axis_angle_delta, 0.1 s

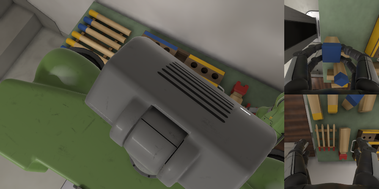R 368 -274 221, 0 0 -100, 0 100 0, 126, tips 18 -74 147, 18 74 147, -18 74 147, -18 -74 147. L 169 -19 137, 0 0 -100, 100 0 0, 42, tips 19 29 146, 18 -29 146, -18 -29 146, -18 29 146. Base. Camera -6 -10 1199, 26 17 -95, 49 -87 -2

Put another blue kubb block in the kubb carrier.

right position: 0.0 0.0 0.0
left position: 2.2 0.8 3.3; rotation: 0.38 -0.58 0.72 0.7; gripper: 2.7; thumb: 0.0 -2.3 -0.8; index: 0.0 3.3 -1.3; middle: 0.0 3.3 -1.3; ring: 0.0 -3.3 -1.3
base: 0.0 0.0 0.0
